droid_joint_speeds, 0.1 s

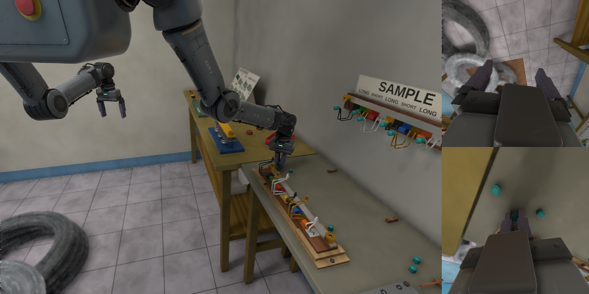R joints 20 13 40 50 13 -73 -31, 420 -571 840, 0 -1 -100, -39 -92 1, 15. L joints 14 -4 8 89 -24 -104 17, 505 239 1001, 0 0 -100, 0 -100 0, 94. Torso joints 637. Base. Camera -493 -440 1387, 88 13 -46, 15 -99 0

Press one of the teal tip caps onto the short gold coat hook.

[-0.39, -0.19, 0.19, 1.03, 0.00, -0.58, -0.16, 1.00, -0.01, 0.00, 0.00, 0.01, 0.00, 0.00, 0.00, 0.00, 0.000, 0.000, 0.000, 0.00]
